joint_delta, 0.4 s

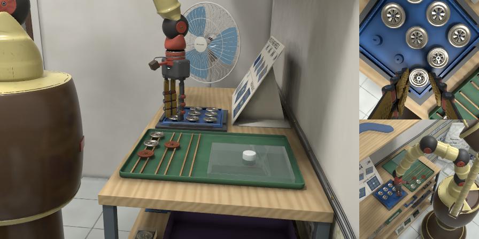R joints -23 16 43 97 -1 24 -9, 477 187 44, 0 0 -100, 53 -85 0, 42. Torso joints 257. Camera 394 -990 388, 8 95 -30, 100 -8 0

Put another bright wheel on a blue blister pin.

R500501500499499500501515
